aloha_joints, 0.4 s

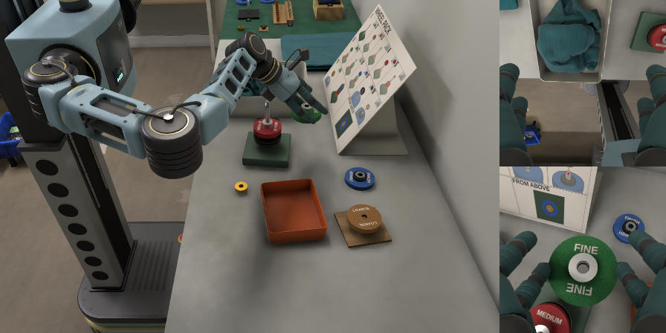R joints 85 35 -84 109 -132 72 -26, 575 -49 182, 68 18 -71, 25 -97 0, 83, tips 19 -49 131, 19 50 131, -19 42 134, -19 -41 134. L joints 147 33 -127 76 -47 102 -59, 479 232 397, 0 0 -100, 0 -100 0, 112, tips 19 66 131, 19 -66 131, -19 -66 131, -19 66 131. Torso joints 652. Base. Camera 456 -877 716, -3 75 -66, 100 1 -3
[2.571, 0.579, -2.217, 1.318, -0.814, 1.788, -1.021, 1.00, 0.019, 0.066, 0.131, 0.019, -0.066, 0.131, -0.019, -0.066, 0.131, -0.019, 0.066, 0.131, 1.483, 0.615, -1.473, 1.904, -2.309, 1.253, -0.453, 0.74, 0.019, -0.049, 0.131, 0.019, 0.050, 0.131, -0.019, 0.042, 0.134, -0.019, -0.041, 0.134, 0.652, 0.000, 0.000, 0.000]

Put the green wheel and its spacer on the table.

[2.571, 0.579, -2.217, 1.318, -0.814, 1.788, -1.021, 1.00, 0.019, 0.066, 0.131, 0.019, -0.066, 0.131, -0.019, -0.066, 0.131, -0.019, 0.066, 0.131, 1.362, 0.642, -1.532, 1.750, -2.371, 0.979, -0.609, 0.74, 0.019, -0.050, 0.131, 0.019, 0.049, 0.131, -0.019, 0.029, 0.133, -0.019, -0.029, 0.134, 0.652, 0.000, 0.000, 0.000]
